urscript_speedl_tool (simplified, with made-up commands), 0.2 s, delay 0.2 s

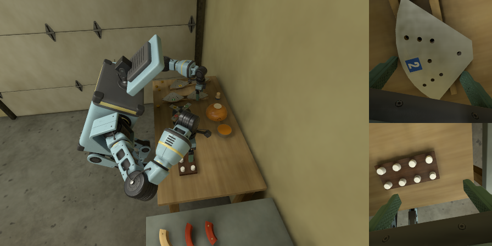R 18 744 496, 1 100 0, 14 0 -99, 110. L 121 933 1151, 0 100 1, 34 -1 94, 110. Base. Camera 1769, 0 74 67, 100 0 0

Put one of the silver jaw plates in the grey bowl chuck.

right: speedl(in_tool([0.000, 0.000, 0.000, 0.00, 0.00, 0.00]), a=5)
right: rq_move(0)
left: speedl(in_tool([0.005, -0.002, 0.005, 0.00, 0.00, 0.00]), a=5)
left: rq_move(0)
set_base([0.000, 0.000, 0.00])
